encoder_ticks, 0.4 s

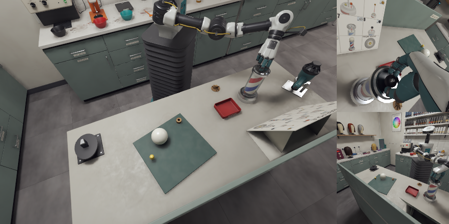R joints 76 -12 32 -42 -110 90, 643 -215 251, 1 0 -100, -4 -100 0, 30, tips 14 23 124, 24 69 125, 6 69 125, -9 41 58, -22 41 52. Torso joints 370. Base. Camera 502 -1049 841, -28 50 -82, 90 44 -4
2910,1915,2410,1568,793,3072,30,14,23,124,24,69,125,6,69,125,-9,41,58,-22,41,52,370,0,0,2048

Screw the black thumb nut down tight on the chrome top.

2803,1911,2639,1553,849,2789,30,14,24,124,24,69,125,6,69,125,-9,41,58,-21,41,52,370,0,0,2048
